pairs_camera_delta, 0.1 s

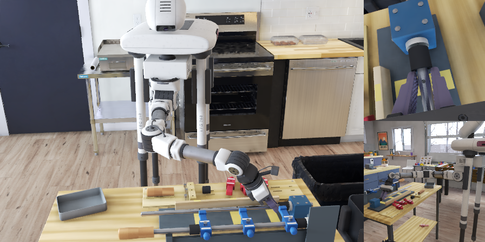R 322 296 1333, 63 71 33, 6 39 -92, 20. Base. Camera 1670, -2 -92 -39

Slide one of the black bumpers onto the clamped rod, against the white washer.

position x=+3 y=+0 z=+1 rotation rx=+0.0 ry=+0.1 rz=-0.4 grip=-1 | base forward=+0 left=+0 turn_left=+0.0
